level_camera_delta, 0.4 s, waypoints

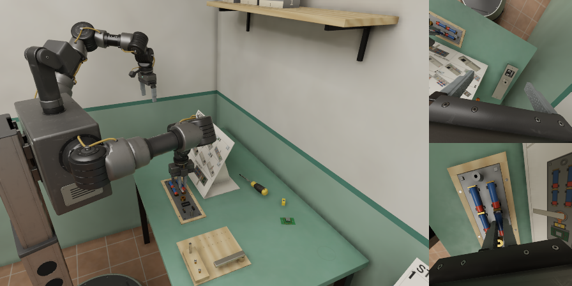R -146 833 1112, 0 100 -1, 91 1 41, 13. L -336 510 1435, 0 100 0, -62 0 79, 110. Base. Camera 874, 0 48 88, 100 -1 0

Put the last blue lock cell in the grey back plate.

R499517500501502500487 L500500500 B500500500
